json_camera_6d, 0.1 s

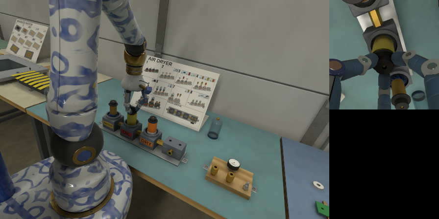R -131 -6 737, -13 86 48, -97 -1 -25, 23, tips 0 -17 145, 18 10 147, -18 11 147. Base. Camera 510, 13 -87 -48
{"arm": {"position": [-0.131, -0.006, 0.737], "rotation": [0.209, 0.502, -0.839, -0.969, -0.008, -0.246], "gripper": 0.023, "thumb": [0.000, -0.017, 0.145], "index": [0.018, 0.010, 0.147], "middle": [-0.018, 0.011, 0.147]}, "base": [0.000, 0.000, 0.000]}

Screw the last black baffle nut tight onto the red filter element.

{"arm": {"position": [-0.132, -0.003, 0.739], "rotation": [-0.237, 0.448, -0.862, -0.963, -0.227, 0.147], "gripper": 0.008, "thumb": [0.000, -0.004, 0.139], "index": [-0.003, -0.002, 0.134], "middle": [0.002, -0.001, 0.135]}, "base": [0.000, 0.000, 0.000]}
